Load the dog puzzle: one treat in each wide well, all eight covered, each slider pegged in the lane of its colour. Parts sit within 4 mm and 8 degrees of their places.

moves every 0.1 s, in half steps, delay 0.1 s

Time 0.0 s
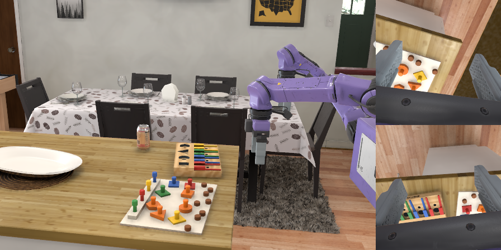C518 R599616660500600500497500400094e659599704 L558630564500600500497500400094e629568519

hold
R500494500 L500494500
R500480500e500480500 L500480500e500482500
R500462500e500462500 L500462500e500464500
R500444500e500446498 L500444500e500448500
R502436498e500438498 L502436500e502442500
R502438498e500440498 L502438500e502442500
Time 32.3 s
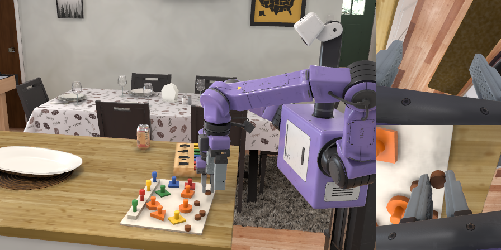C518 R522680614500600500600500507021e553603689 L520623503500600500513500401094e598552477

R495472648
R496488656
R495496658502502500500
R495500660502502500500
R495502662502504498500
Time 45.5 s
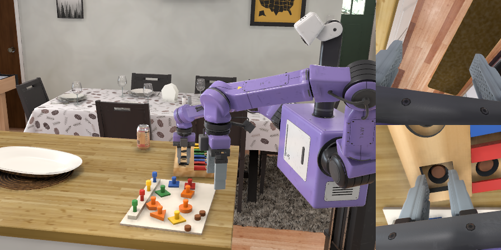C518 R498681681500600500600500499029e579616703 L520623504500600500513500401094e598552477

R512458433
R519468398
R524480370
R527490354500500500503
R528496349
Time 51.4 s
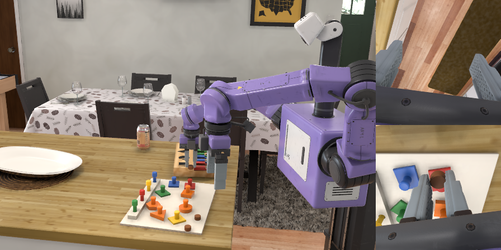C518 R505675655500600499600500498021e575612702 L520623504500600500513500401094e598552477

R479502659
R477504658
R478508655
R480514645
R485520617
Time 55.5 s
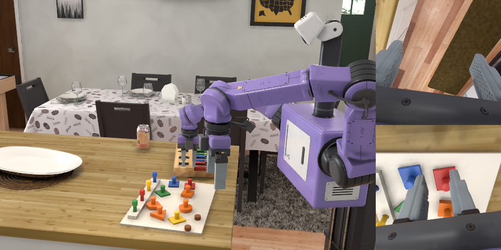C518 R504675649500600501600500498032e571610701 L520623504500600500513500401094e598552477

R517500340
R519500341
R519500341498500500504e402450413
R519500341e404456401
R517500340e408462392
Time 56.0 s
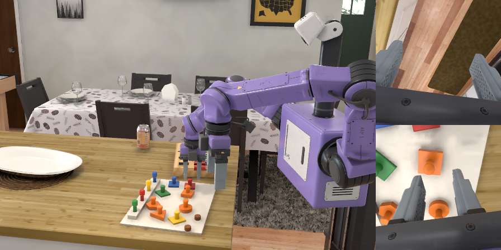C518 R507675619500600501600500498040e553599688 L520623503500600500513500401094e598552477

R517502340e414468382
R517506340496500499504e421474376
R516518346e430488373
R516532359e440500375
R512544390e453512400
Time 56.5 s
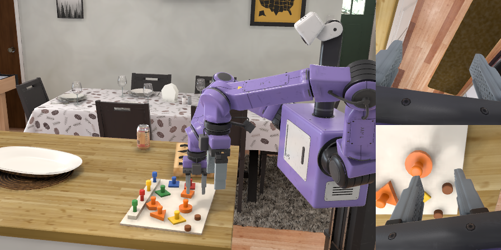C518 R510676589500600501600500498044e536592666 L520623503500600500513500401094e598552477

R507546428e468520431
R503536462
R501520484498500500503
hold
R500502498
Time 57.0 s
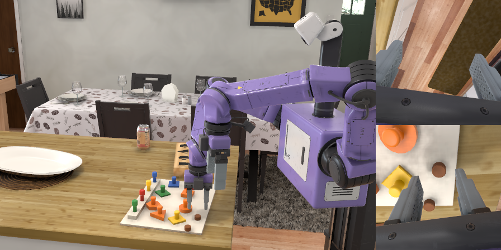C518 R511683577500600500600500498047e529595652 L520623504500600500513500401094e598552477

hold
hold
hold
hold
R500518502500500502487
R500534502500500502484
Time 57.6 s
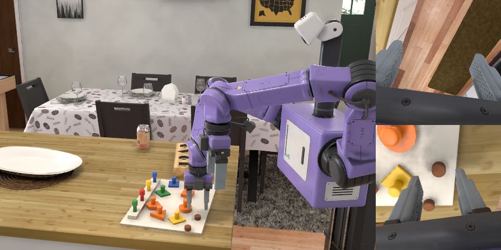C518 R511683577500600500600500498047e529595652 L520623503500600500513500401094e598552477

R502546500
R500546500
R500534500
hold
hold
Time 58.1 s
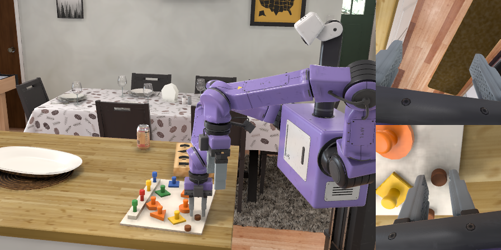C518 R511690577500600500600500498031e528598651 L520623503500600500513500401094e598552477

R502502500500500500469
hold
hold
hold
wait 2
R500482502e503498507
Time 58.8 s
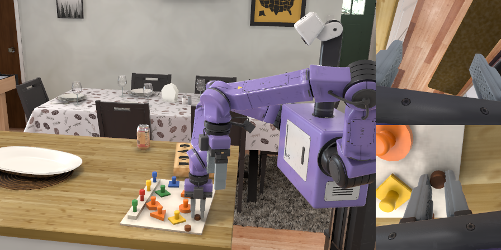C518 R511691577500600500600500498022e528598650 L520623503500600500513500401094e598552477

R499462506e508486514
R497432528e521472542
R496416556
R493422594
R489440624e560484615
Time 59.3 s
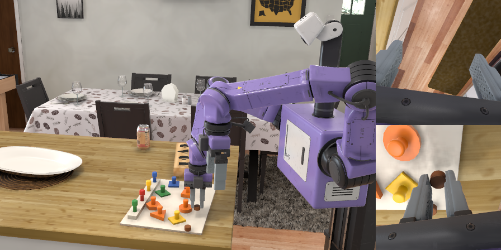C518 R511681582499600500600501498022e530595655 L520623503500600500513500401094e598552477

R487466646e571504625
R488484656e580522629
R487494658e587532622
R487500660e593542613
R487500660e599546602
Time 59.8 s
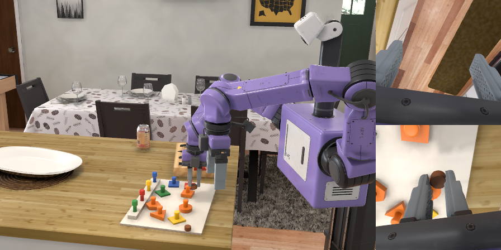C518 R508675609499600499600501498022e544595679 L520623504500600500513500401094e598552477

R489502661e601554590
R489502661e605558580
R489502661e600564565
R486502662
R486502662
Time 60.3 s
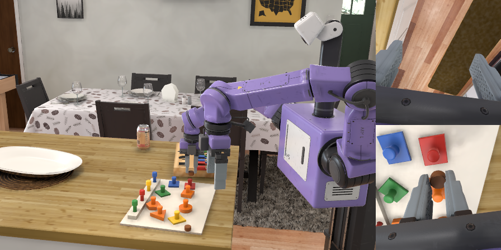C518 R506675643500600499600500498022e568608699 L520623504500600500513500401094e598552477

R486502662
R489502661
R489502661
R486502662
R486502662
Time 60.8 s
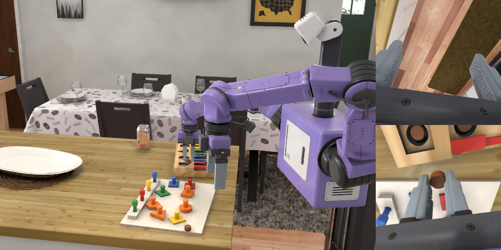C518 R503675674500600499600500498022e582617704 L520623503500600500513500401094e598552477

R486502662
R488502663
R488502663
R489506659
R489512650
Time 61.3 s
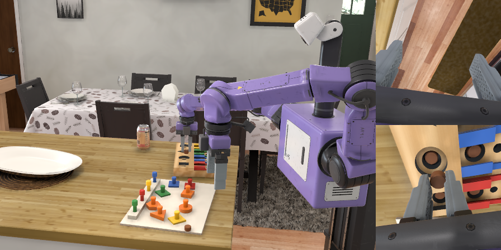C518 R500675701500600499600500498022e585620704 L520623503500600500513500401094e598552477

R490518622
R492522590
R497518552
R499512526
hold
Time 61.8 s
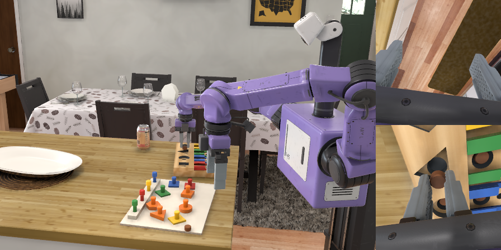C518 R499679721500600499600500498022e581617704 L520623504500600500513500401094e598552477

hold
R500500502
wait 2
R498510500500500500507
R498520500
R498530500
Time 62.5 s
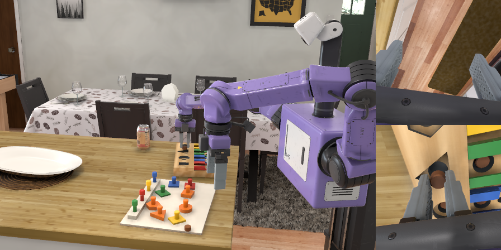C518 R499680722500600500600500498022e580617704 L520623504500600500513500401094e598552477

R500532500
hold
hold
R500504500
hold
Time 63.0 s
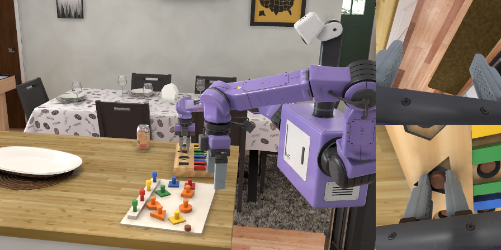C518 R499684722500600500600500498022e580617703 L520623504500600500513500401094e598552477

hold
hold
R500500500500500498510
R500500500500500498507
hold
hold
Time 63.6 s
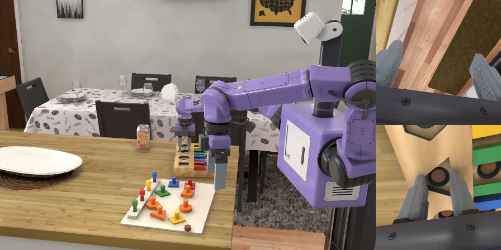C518 R499685722500600500600500498030e579617703 L520623504500600500513500401094e598552477

hold
hold
R500484498
R501466496
R501452484
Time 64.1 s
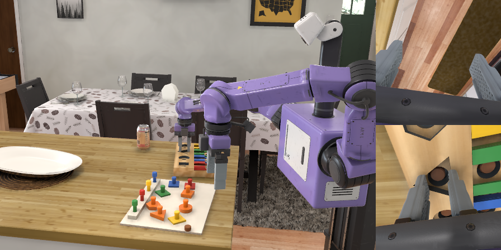C518 R499683722500600500600500498029e579617703 L520623504500600500513500401094e598552477

R503448464
R503458427
R504468391
R503482364
R505490348500500500500
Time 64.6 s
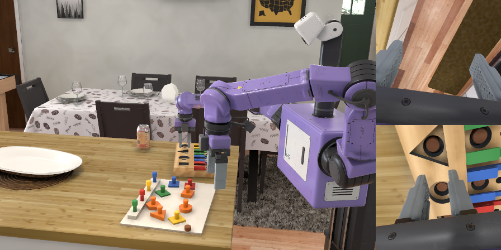C518 R499675708500600500600500498029e583618704 L520623504500600500513500401094e598552477

R505496342
R505498340500500500503
R505500340
R507502341498500500500
R507502341
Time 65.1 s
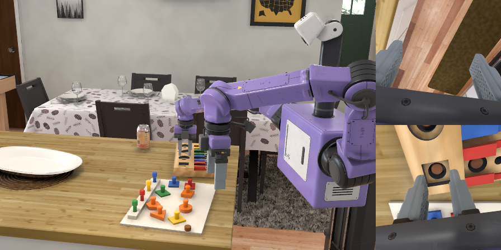C518 R499674681500600501600500498032e581617704 L520623504500600500513500401094e598552477

R507502339
R507502339
R507502339498500500504
R507502339e413446454
R505502338e407446442
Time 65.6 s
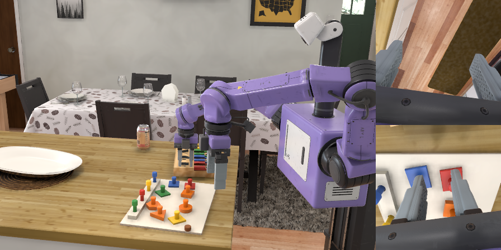C518 R500675647500600501600500498036e566606698 L520623504500600500513500401094e598552477

R505502338e405448432
R505502338498500500503e403450419
R507502339e405454407
R505500338e409462400
R505500338
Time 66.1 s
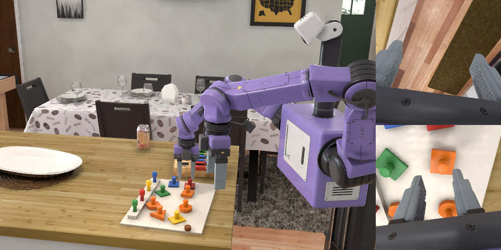C518 R501675619500600501600500498039e550598686 L520623504500600500513500401094e598552477

R506500336498498500503
R506502336
R506502336e435484368
R505504338e443494366
R507508339e454504365
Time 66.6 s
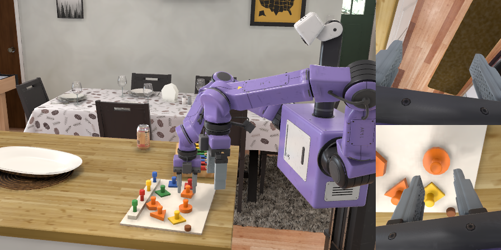C518 R502675589500600501600500499042e535591663 L520623503500600500513500401094e598552477

R506518345e462514365
R506532357498500502504e469526370
R504542389
R504548425
R501536460
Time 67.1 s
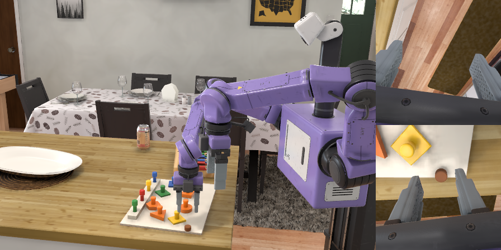C518 R503680561500600501600500499046e527595635 L520623503500600500513500401094e598552477

hold
R501508494498500500500
R500504498
hold
hold
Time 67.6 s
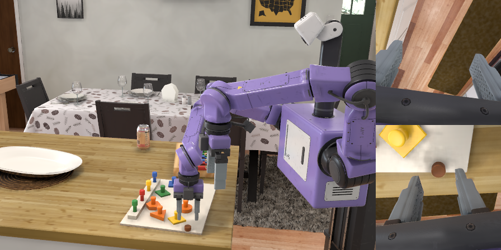C518 R503683559500600500600500498046e526597633 L520623504500600500513500401094e598552477

hold
hold
R500516502500500500488
R500532502500500500484
R500546502
R500546502
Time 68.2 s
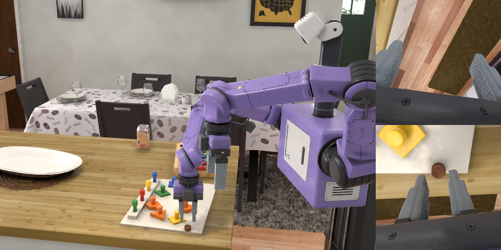C518 R503685559500600500600500499030e526598633 L520623503500600500513500401094e598552477

R502534502
hold
hold
R502502500500500500470
R500500500
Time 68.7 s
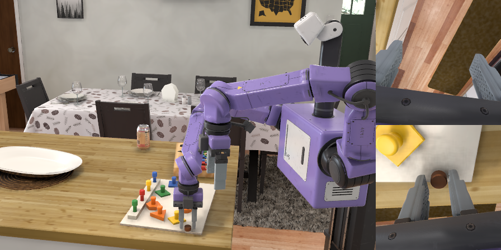C518 R503691559500600500600500499030e525600632 L520623503500600500513500401094e598552477

hold
hold
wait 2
R500482502
R501462506e505480517
R499432528e510464543
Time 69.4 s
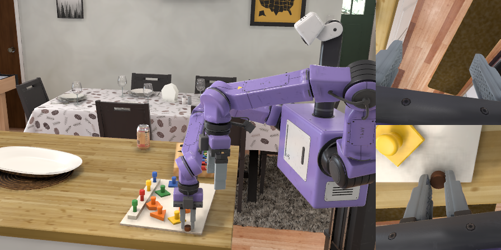C518 R503691559500600500600500499021e525600632 L520623503500600500513500401094e598552477

R500416557e516454568
R499422595e524454600
R499440626e531464620
R498464646e538482635
R498482656e546494637
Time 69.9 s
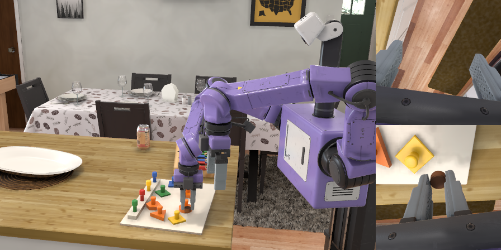C518 R503677571500600500600500498021e528593645 L520623503500600500513500401094e598552477

R497494660e554506636
R499500660e565514634
R499502660e572520627
R499502660e581528623
R499502660e587536614
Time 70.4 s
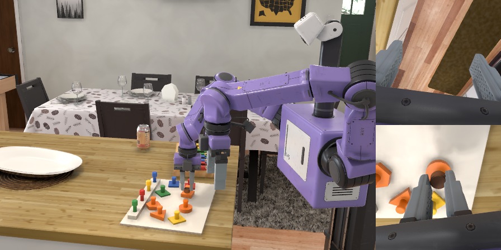C518 R502675601500600500600500498021e539593672 L520623503500600500513500401094e598552477

R499502662
R499502662
R497502662
R497502660
R499502662
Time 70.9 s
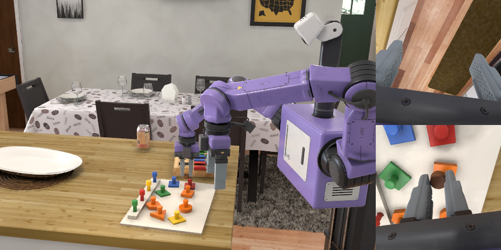C518 R501675635500600499600500499021e561603695 L520623503500600500513500401094e598553477

R499502662
R499502662
R499502662
R499502662
R499502662
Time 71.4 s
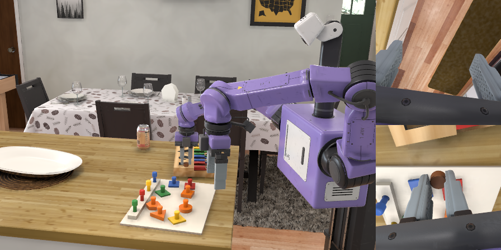C518 R501675666500600499600500499021e577614703 L520623504500600500513500401094e598553477

R499502662
R499502662
R499502662
R498502664
R498502664
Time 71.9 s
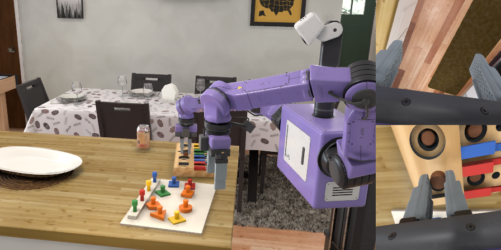C518 R500675694500600499600500499021e583620704 L520623504500600500513500401094e598553477

R498502664
R499502662
R499506658
R499510650
R498516624
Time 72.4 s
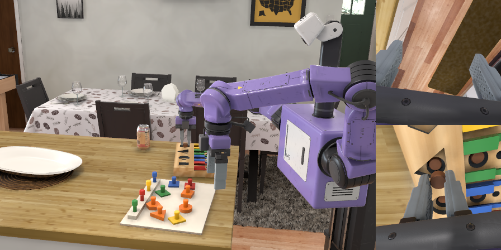C518 R500676724501600499600499499021e580617704 L520623504500600500513500401094e598553477

R498520591
R498516555
hold
hold
hold
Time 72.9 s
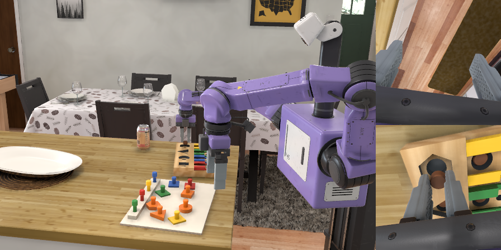C518 R499679742500600500600500499021e572612701 L520623504500600500513500401094e598553477

hold
R500500502
hold
hold
R500510500500502500507
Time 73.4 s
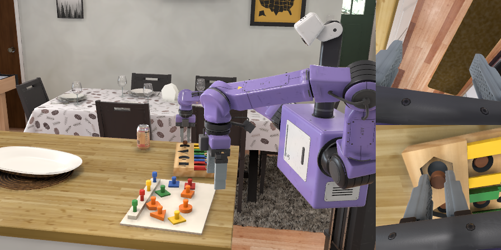C518 R499679742500600500600500499021e571612701 L520623504500600500513500401094e598553477

R500520500
R498532500
R498538500
R498538500
R500534500
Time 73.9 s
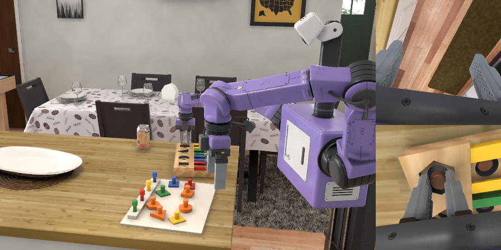C518 R499684742500600500600500498022e570612700 L520623504500600500513500401094e598553477

R500524500
hold
hold
hold
hold
R500500498500500500510
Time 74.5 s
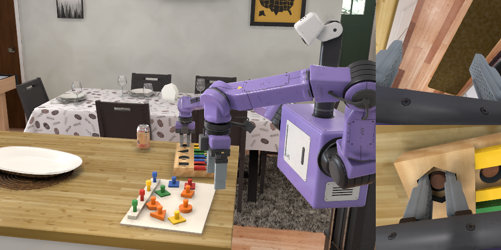C518 R499688742500600500600500498022e569613700 L520623504500600500513500401094e598553477

R500500498500500500504
hold
hold
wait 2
R500484500
R500468500
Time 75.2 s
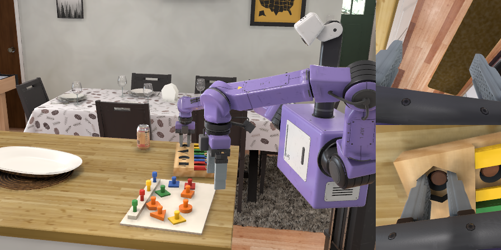C518 R499688742500600500600500498026e569613700 L520623503500600500513500401094e598553477

R501452492500502500500
R502446476500504500500
R505450442500510500500
R503460407500518500500
R504474379500524500500
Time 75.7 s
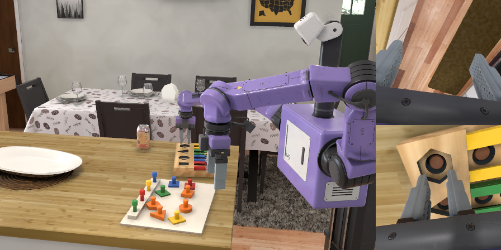C518 R499679735500600500600500493026e576614702 L520623504500600500513500401094e598553477

R503484362500526500503
R504490354500528500500e539530509
R505496350500530500500e525516507
R505498348498534500500
R507500349498536500503
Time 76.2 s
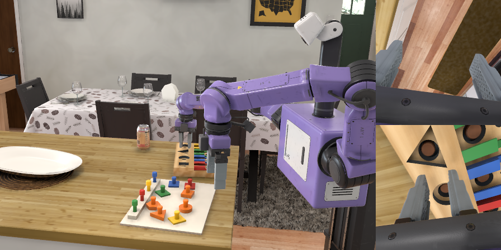C518 R500676711499600501597501477029e583619704 L520623504500600500513500401094e598552477

R507500349498536500500
R507502349498536500500
R508502347496536499500
R508502347496536497505
R506502347496536497500
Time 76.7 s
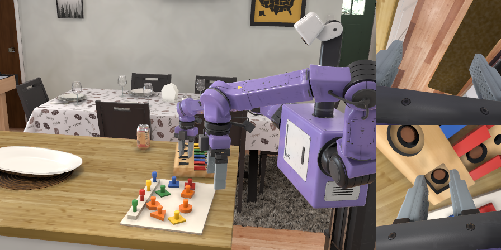C518 R500676682499600501589501454037e583618704 L520623504500600500513500401094e598552477

R507502349498536498500
R507502349498536500500
R508502347498536500505
R508504347498534500500
R508504347498532500500
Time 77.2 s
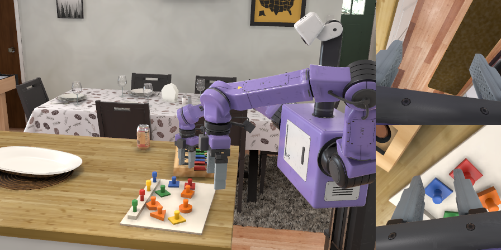C518 R501676650499600501574501432042e568608699 L520623504500600500513500401094e598552477

R507506353498532500500
R507508361498530498504e414450437
R507512385496528497500
R506514414496524499500
R503514448498516500500
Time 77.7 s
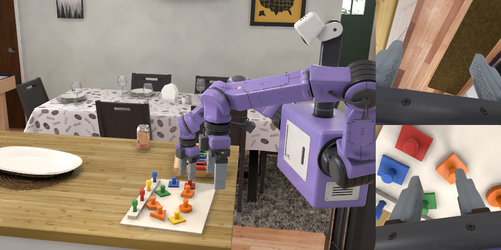C518 R502677626500600501559501419046e553598688 L520623503500600500513500401094e598552477

R503510474498510500500
hold
hold
hold
hold
R502520500500500500495
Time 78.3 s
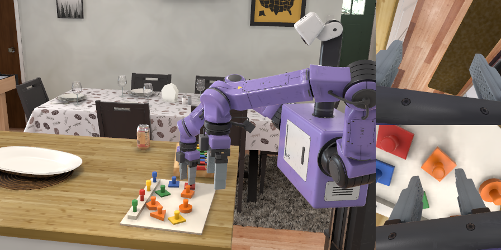C518 R502679623500600500555500417046e551598686 L520623503500600500513500401094e598552477

R502538500500500500493
R502554500
R502554500
R500540500
hold
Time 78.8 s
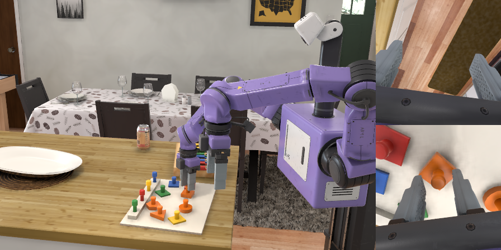C518 R503687623500600500556500417039e549600685 L520623503500600500513500401094e598552477

hold
R502502500500500500461
hold
hold
hold
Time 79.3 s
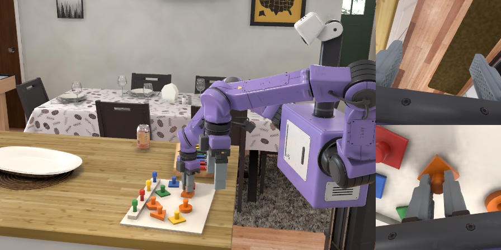C518 R503688623500600500556500417018e548600685 L520623503500600500513500401094e598552477

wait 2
R500482500
R499462506
R497436528500496500500e534492527
R495422558500494500500e555502545
R492428596500488500500e575516558
